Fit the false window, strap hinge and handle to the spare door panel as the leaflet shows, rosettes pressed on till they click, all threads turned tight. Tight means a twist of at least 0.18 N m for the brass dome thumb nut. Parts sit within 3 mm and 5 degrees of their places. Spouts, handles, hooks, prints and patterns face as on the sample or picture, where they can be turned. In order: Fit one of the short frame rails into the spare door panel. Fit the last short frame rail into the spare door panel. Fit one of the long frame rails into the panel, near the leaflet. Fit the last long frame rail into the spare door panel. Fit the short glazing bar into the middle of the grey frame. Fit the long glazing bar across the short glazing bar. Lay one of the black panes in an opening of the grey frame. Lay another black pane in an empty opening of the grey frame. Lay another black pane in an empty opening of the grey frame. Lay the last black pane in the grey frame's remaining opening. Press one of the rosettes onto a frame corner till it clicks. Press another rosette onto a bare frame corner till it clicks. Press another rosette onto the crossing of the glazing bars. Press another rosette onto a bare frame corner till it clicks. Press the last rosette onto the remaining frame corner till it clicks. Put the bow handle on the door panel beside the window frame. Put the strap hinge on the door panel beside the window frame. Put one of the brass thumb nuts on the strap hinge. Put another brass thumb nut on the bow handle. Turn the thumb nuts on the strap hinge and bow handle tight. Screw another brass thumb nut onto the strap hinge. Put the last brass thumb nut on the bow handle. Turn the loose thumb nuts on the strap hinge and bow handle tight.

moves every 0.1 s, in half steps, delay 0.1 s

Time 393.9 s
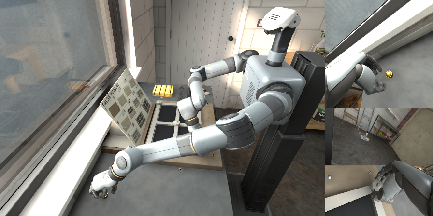C535 R544669409501600499560499420035t516519624i526570624m506571625r486542557e553619511 L443673355498600500599502513033t517478623i526428625m506429625r487460567e552591352

R500510500
R500510500
R501510501
R501512501
R500508500
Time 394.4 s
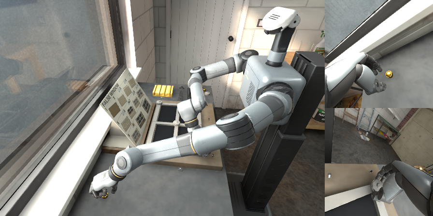C535 R544672409501600499560499420035t516519624i526570624m506571625r486542557e553621511 L443673355498600500599502513033t517478623i526428625m506429625r487460567e552591352

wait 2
R500502500t502518496i499492498m500491497
R500504500t503528492i499487497m500487495r500500501
R500508500t503532490i499485496m500485494
R500512500i499484496r500501500
R500514500m500484495
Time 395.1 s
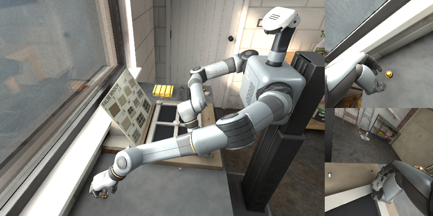C535 R544673409500600499560499420033t517521623i526570624m506570624r487542557e553621511 L443673355498600500599502513033t517478623i526428625m506429625r487460567e552591352

R499516499
R499518499m500485495
hold
hold
R499510499
R499502499
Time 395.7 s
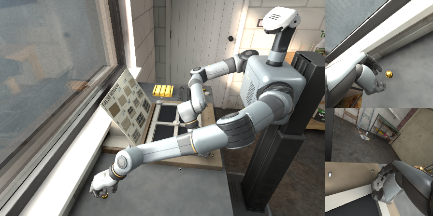C535 R544673409500600499560499420033t517520623i526569624m506570624r486543557e553621511 L443673355498600499599502513033t517478623i526428625m506429625r487460567e552591352

R499498499
R499494499
R499494499
hold
hold
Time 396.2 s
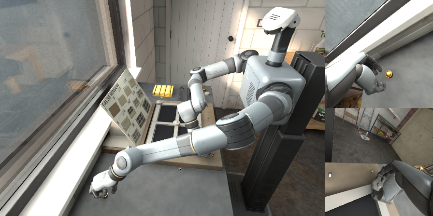C535 R544672409501600499560499420033t517520623i526570624m506570624r486543557e553621511 L443673355498600500599502513033t517478623i526428625m506429625r487460567e552591352

R499494499t501516497i499492499m500492498 L490504499
Rt500499500i500499500m500499500 L479506500
Ri500501500m500501500 L475512501
R499492499t500499500i500502500m500502500 L479514500
R500474500t500499500i500502500 L489508501
